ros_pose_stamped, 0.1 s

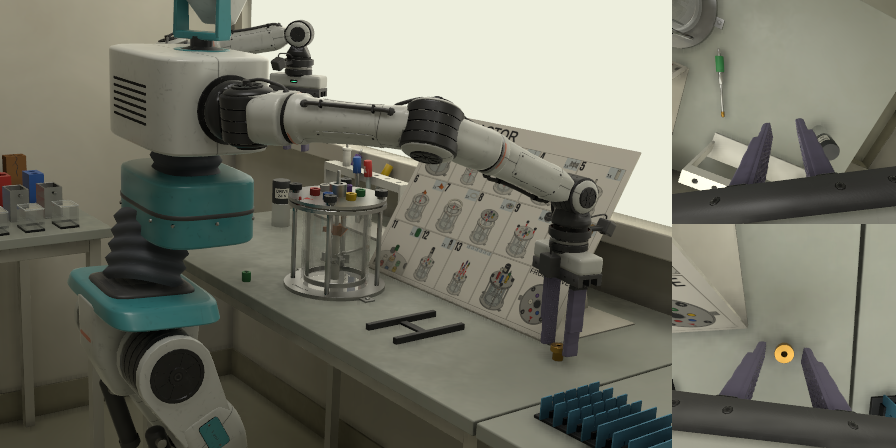R 500 -525 31, 0 0 -100, -14 -99 0, 52. L 460 340 232, 0 0 -100, -58 81 0, 35. Base. Camera -644 -1647 607, 51 83 -24, 86 -52 4
right_pose: {position: {x: 0.5000, y: -0.5248, z: 0.0307}, orientation: {x: 0.997, y: -0.071, z: 0.001, w: 0.001}}
right_gripper: {position: 0.0521}
left_pose: {position: {x: 0.4599, y: 0.3403, z: 0.2318}, orientation: {x: 0.307, y: -0.952, z: 0.000, w: 0.001}}
left_gripper: {position: 0.0348}
base: {forward: 0.0000, left: 0.0000, turn_left: 0.000}

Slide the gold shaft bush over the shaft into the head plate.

right_pose: {position: {x: 0.5000, y: -0.5246, z: 0.0306}, orientation: {x: 0.997, y: -0.071, z: 0.001, w: 0.001}}
right_gripper: {position: 0.0121}
left_pose: {position: {x: 0.4599, y: 0.3402, z: 0.2318}, orientation: {x: 0.307, y: -0.952, z: 0.000, w: 0.001}}
base: {forward: -0.0001, left: 0.0000, turn_left: 0.000}
